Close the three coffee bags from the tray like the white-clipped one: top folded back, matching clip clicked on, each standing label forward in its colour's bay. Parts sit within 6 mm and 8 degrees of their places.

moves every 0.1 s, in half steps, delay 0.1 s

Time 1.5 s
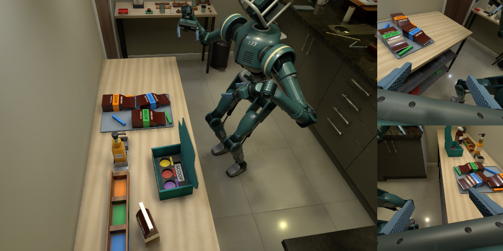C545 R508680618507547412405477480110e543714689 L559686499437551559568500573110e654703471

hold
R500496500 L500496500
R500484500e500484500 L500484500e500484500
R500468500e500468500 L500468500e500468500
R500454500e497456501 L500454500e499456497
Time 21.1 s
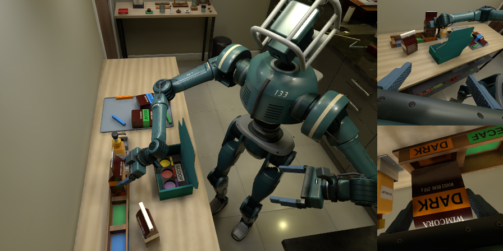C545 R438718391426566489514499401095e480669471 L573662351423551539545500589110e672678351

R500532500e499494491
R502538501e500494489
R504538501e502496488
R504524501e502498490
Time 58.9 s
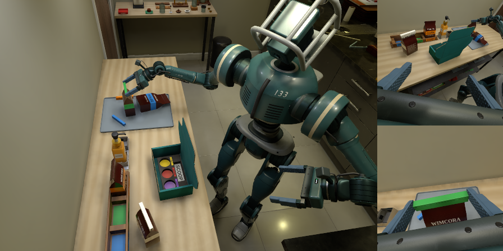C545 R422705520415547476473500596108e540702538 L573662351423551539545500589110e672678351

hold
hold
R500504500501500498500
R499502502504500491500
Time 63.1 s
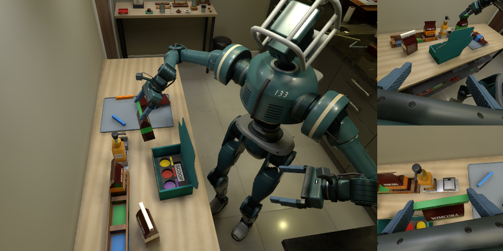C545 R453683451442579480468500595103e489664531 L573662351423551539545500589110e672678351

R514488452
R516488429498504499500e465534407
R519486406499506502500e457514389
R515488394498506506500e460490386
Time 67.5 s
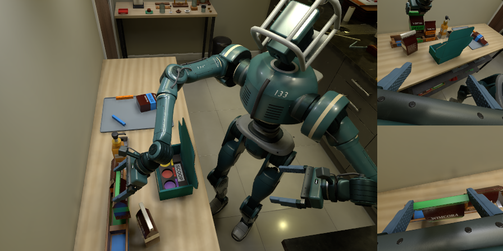C545 R443688360430570488482500598103e492633440 L573662351423551539545500589110e672678351

R475528497
R487528499
R491526501
R496526500
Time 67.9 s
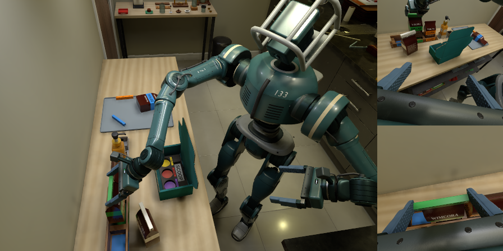C545 R439695360430570487482500598103e492637438 L573662351423551539545500589110e672678351

R500534500
R502540501
R504540501
R504528500
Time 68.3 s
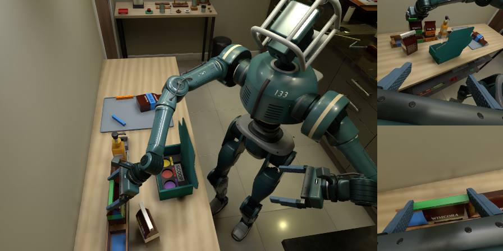C545 R440704360430570488482500598103e493642437 L573662351423551539545500589110e672679351

hold
hold
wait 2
R501498498500500500510
hold
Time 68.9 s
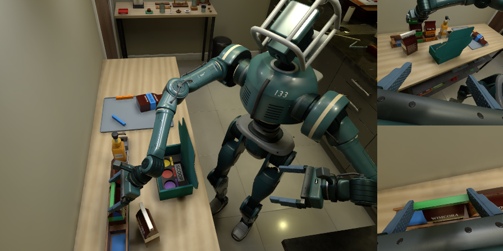C545 R440705360430570488482499598103e494643437 L573662351423551539545500589110e672679351

R500500500
hold
R500498500
R506476502
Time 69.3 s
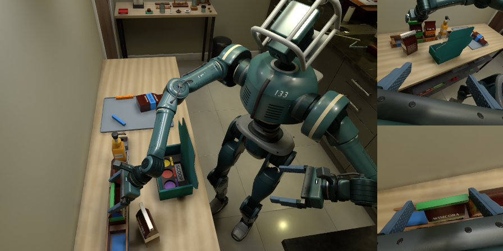C545 R440704360430570488482499598110e494643437 L573662351423551539545500589110e672679351

R510450508500502500500
R502440529499510502500
R488444553499520504500e482450531
R473456575499530504500
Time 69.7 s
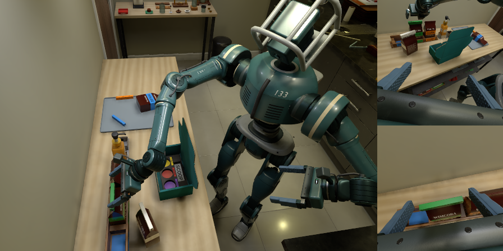C545 R440692366428569493490500599110e490634441 L573662351423551539545500589110e672679351

R466466590498536506500
R462472595498538506500
R463474597498538506500
R463476602498536506500
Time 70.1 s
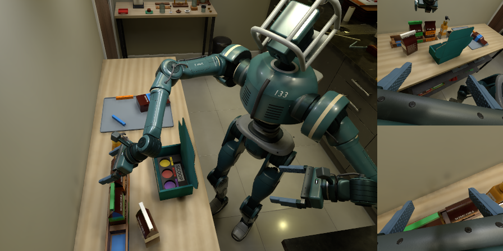C545 R433686383426566510514501599110e485628451 L573662351423551539545500589110e672679351

R464480606499536504500
R466486607497536503500
R468492608497534501500
R469494608499530502500
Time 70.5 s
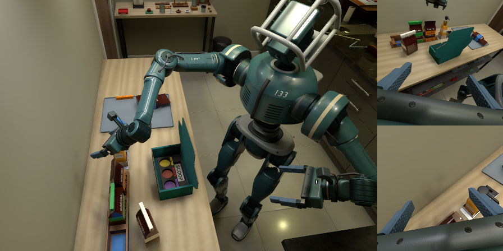C545 R425682407429564528540504592110e480626463 L573662351423551539545500589110e672679351

R473498610500528500500e484490560
R476506608501526498500e487492561
R476510607499524497500
R478514607499522497500
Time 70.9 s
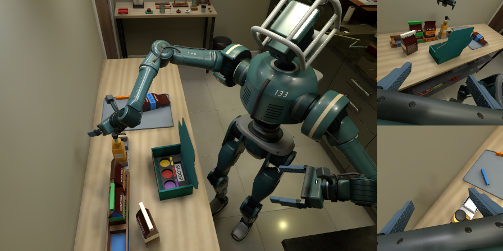C545 R419682431436565542558504581110e476625478 L573662351423551539545500589110e672679351

R478512607501522498500
R478514607501522498500e493520568
R478514607499522497500e496524571
R480516608499522497500e501516565
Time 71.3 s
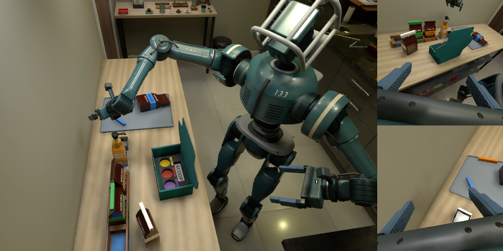C545 R414685454445566552571504570110e475628493 L573662351423551539545500589110e672678351

R481514606499520497500
R479512605499520497500
R479514605501520498500
R481514606501522498500e509526550
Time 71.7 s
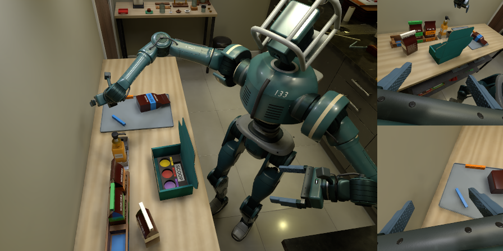C545 R409688478455568559581503558110e476631506 L573662351423551539545500589110e672679351

R481514606499522497500
R480514608499520497500
R479514605501520498500
R482516604501520498500
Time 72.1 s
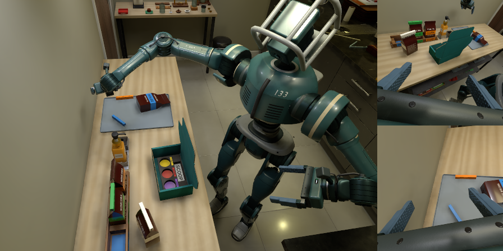C545 R403692505468569566591501542110e478636514 L573662351423551539545500589110e672678352

R484520603498520499500
R491528602498520499500
R497540597496518499500
R506554590496514499500
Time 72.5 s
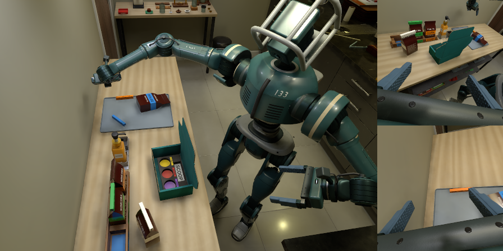C545 R401697524478570568596500530110e479640518 L573662351423551539545500589110e672678352

R516566581494512498500
R523576569494510498500
R529584558494508498500
R535586543492504499500
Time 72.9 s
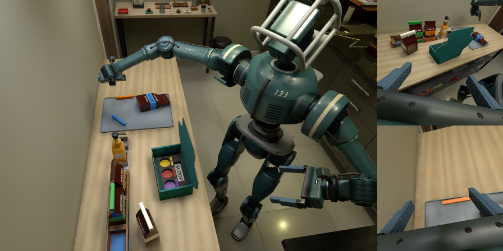C545 R405713542486573567598500521110e481646522 L573662351423551539545500589110e672678352

R537582533492502499500
R532566523494502500500
R525550514496500499500
R513528505
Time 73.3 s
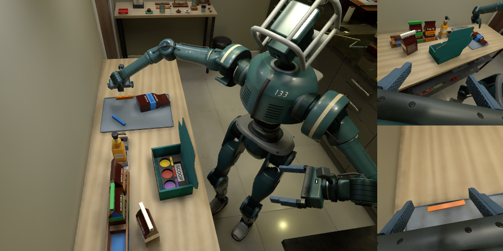C545 R412729549488576564598500519110e483650525 L573662351423551539545500589110e672678352

R504508500498500499500
R501500498
hold
R498504499
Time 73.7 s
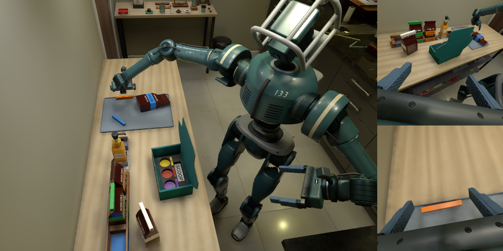C545 R413731549488577563598500519110e483650526 L573662351423551539545500589110e672678352

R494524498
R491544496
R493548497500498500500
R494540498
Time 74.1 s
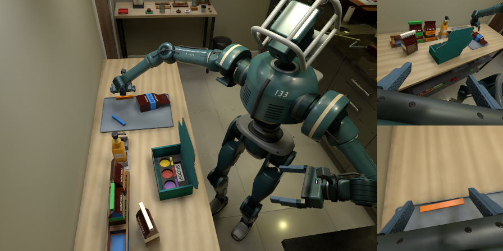C545 R412738548488577563598500519110e481655520 L573662351423551539545500589110e672678352

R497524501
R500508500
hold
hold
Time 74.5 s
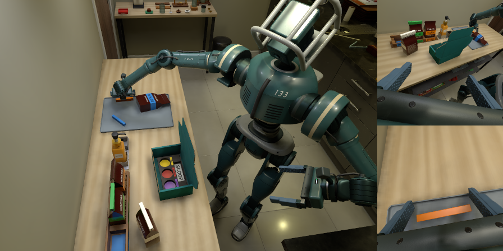C545 R412743548488577563598500519110e480658518 L573662351423551539545500589110e672678352

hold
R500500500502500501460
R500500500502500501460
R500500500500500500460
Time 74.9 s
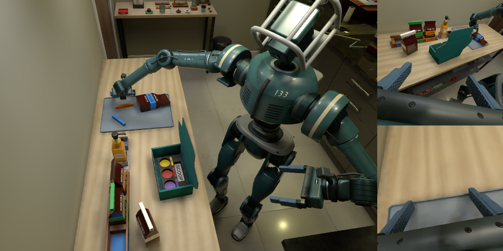C545 R412742548487576563598500519110e480658518 L573662351423551539545500589110e672678352

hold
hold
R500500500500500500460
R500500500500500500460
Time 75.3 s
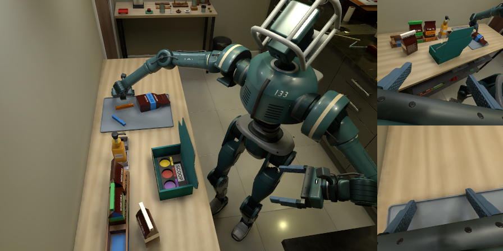C545 R412742548488576563598500519090e480658518 L573662351423551539545500589110e672678352

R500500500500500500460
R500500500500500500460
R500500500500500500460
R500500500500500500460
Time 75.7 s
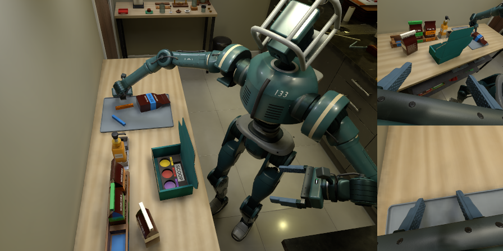C545 R412742548488576563598500519054e480658518 L573662351423551539545500589110e672678352

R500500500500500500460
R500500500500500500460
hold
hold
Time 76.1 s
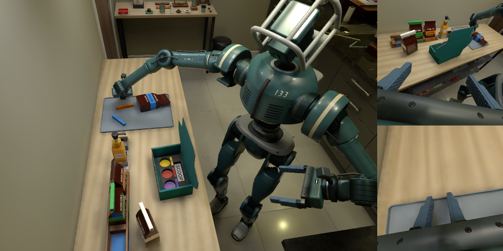C545 R412742548488576563598500519018e480658518 L573662351423551539545500589110e672678352

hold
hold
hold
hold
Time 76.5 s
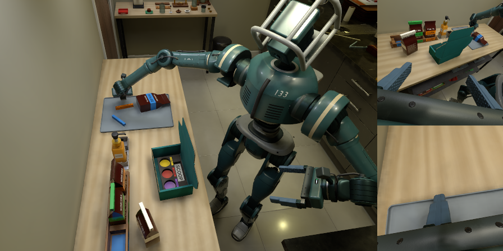C545 R412742548488576563598500519000e480658518 L573662351423551539545500589110e672678352

hold
R501480498500500500540
R501458498500500500540
R503442497500500500540
R503440493500500500540
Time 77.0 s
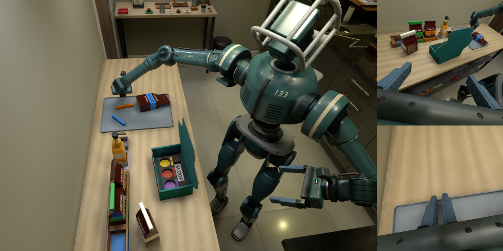C545 R412734548487576563598500520019e482652523 L573662351423551539545500589110e672678352

R502458488500502500540
R501478485500502500540
R502492490500500500540
R501498496500500500540
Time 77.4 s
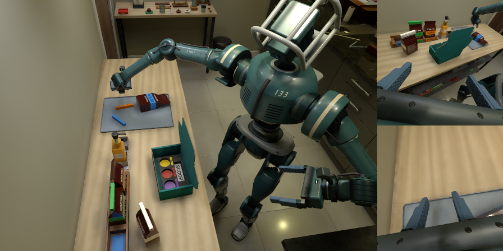C545 R412728545487576563598500519055e483649526 L573662351423551539545500589110e672678352

R500500500500500500540
R500500500500500500540
R500500500500500500537
hold
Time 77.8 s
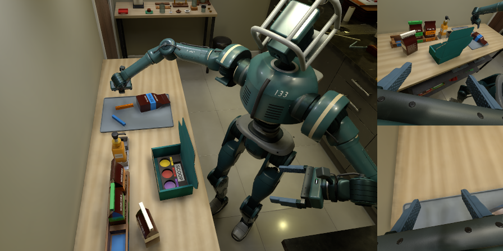C545 R412728545487576563598500519091e483649526 L573662351423551539545500589110e672678352

hold
hold
R502482484502496501500
R506466468506494500500
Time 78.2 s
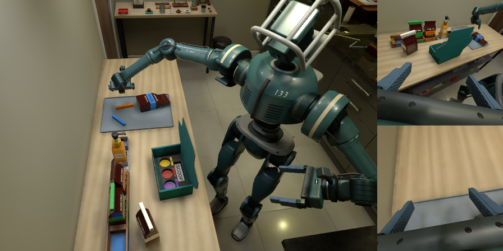C545 R412726544486576564598500520110e483648527 L573662351423551539545500589110e672678352

R509468448512490502500
R511482431516488504500
R510508429516486504500
R510532435514488503500
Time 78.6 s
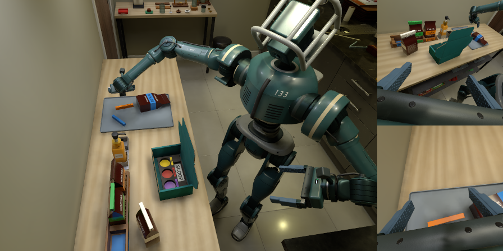C545 R415722530479569569596500529110e482647525 L573662351423551539545500589110e672678351

R509542454510492502500
R505540470507494503500
R503524486
hold
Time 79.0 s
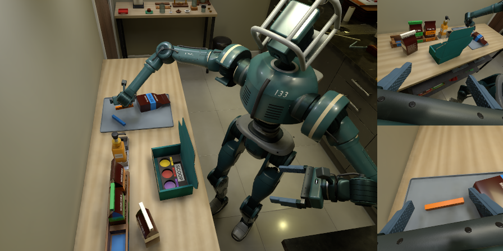C545 R416730523474564572594500533110e479650519 L573662351423551539545500589110e672678351

hold
R497518507
R495536513
R494542515
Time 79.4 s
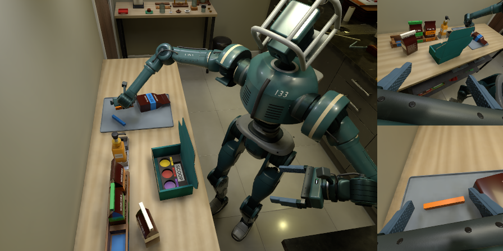C545 R416734525474564572594500533110e479652517 L573662351423551539545500589110e672678352

R495540513
R497536507
R499530504
R500518500
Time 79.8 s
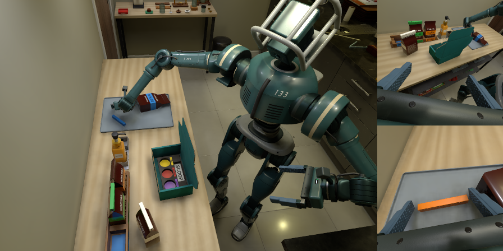C545 R415742527474564572594500533110e478657513 L573662351423551539545500589110e672678352

hold
hold
R500498500500500500460
R500500500500500500460
R500500500500500500460
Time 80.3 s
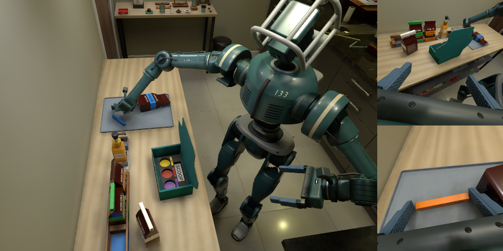C545 R415743527474564572594500533105e478657513 L573662351423551539545500589110e672678352

R500500500500500500490
R500500500500500500490
R500500500500500500490
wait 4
R503474499
R502446494
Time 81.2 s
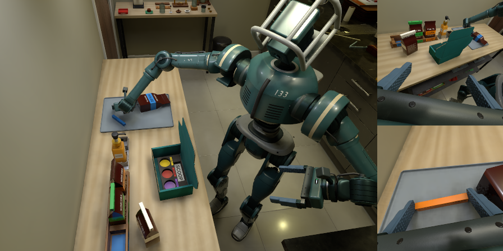C545 R415741526474564572594500533103e479656514 L573662351423551539545500589110e672678352

R504424484499496497500
R506414472499492497500
R509408459497488497500
R510408450497484497500
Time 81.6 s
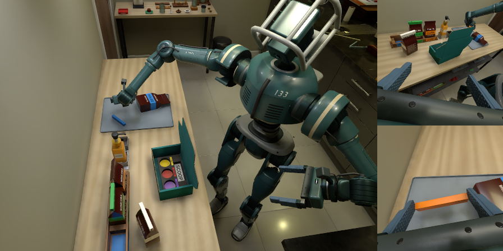C545 R416722520471566569592500539103e482647524 L573662351423551539545500589110e672678352

R512410447497484497500
R512410447497484497500
R511410444497484497500
R511410442497484497500
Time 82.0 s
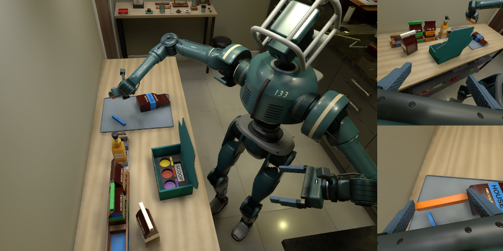C545 R419702508463568563586499551103e485643530 L573662351423551539545500589110e672678351

R511414438497482497500
R513420432497480497500e497476490
R514424424498478499500
R515428420498478499500
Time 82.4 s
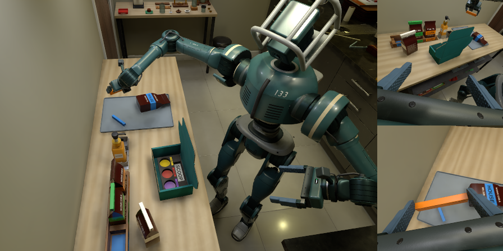C545 R423681491454570554575499566103e484638528 L573662351423551539545500589110e672679351

R518436415498476499500
R518442408498474499500
R519450405498472499500
R521458401498472499500
